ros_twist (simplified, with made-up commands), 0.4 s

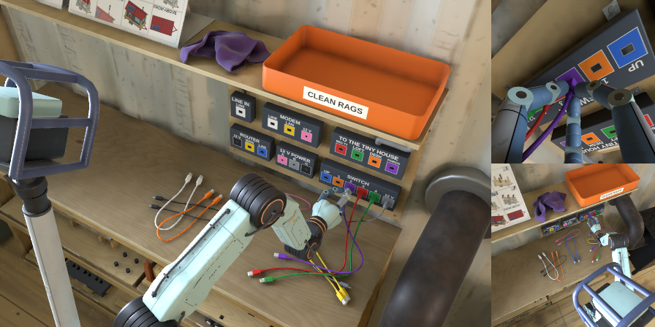R 699 -174 140, 100 -10 0, 4 40 92, 11, tips 0 -15 146, 9 5 146, -12 8 146. Base. Camera -359 -457 1298, 61 37 -70, 52 -86 0

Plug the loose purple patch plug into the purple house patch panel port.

twist: {linear: {x: -0.098, y: 0.012, z: 0.008}, angular: {x: 0.01, y: 0.03, z: 0.04}}
gripper: {position: 0.030}
thumb: {thumb_x: 0.000, thumb_y: -0.003, thumb_z: -0.001}
index: {index_x: 0.002, index_y: 0.000, index_z: 0.000}
middle: {middle_x: -0.004, middle_y: 0.002, middle_z: 0.002}
cmd_vel: {linear: {x: 0.000, y: 0.000}, angular: {z: 0.000}}
